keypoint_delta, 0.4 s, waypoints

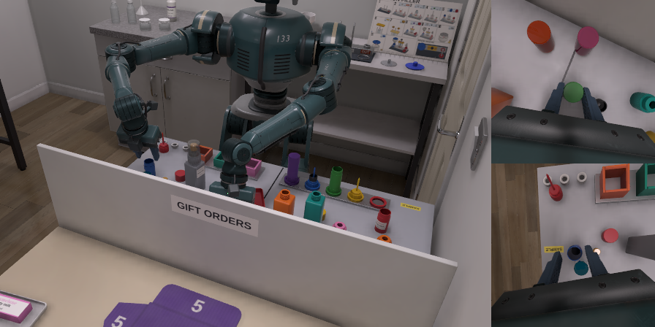R -273 710 1096, 8 93 36, 98 0 -22, 45. L -24 768 834, -9 93 -37, -98 0 22, 34. Base. Camera 795, 1 56 83, 100 -3 0

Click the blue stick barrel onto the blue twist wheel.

R500500500 L532406521510500497490500502 B500500500
